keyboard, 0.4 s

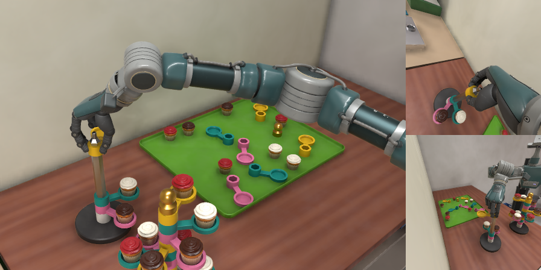R -205 548 765, -3 100 0, -95 -2 30, 22, tips 15 28 124, 24 63 125, 7 68 125, -10 43 56, -22 42 51. Base. Camera 778, 2 56 83, 100 -4 0

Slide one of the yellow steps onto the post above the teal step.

> d1 f18 w2 k15 j5 x15
